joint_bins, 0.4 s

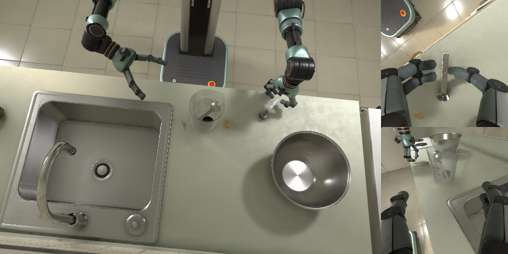R joints 8 19 95 83 -71 21, 548 -141 301, 38 86 -34, 92 -40 0, 126, tips 0 -75 145, 12 74 146, -12 73 147. L joints 22 14 85 14 -108 -129, 527 329 195, 0 0 -100, 61 79 -1, 25, tips 0 22 130, 12 -21 130, -12 -20 130. Torso joints 828. Camera 1047 2 1284, -32 1 -95, -9 100 4

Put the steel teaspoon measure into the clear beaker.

128 128 128 128 128 128 255 128 128 128 128 128 128 128 128 128 127 127 126 127 132 127 52 128 128 128 128 128 128 128 128 128 128
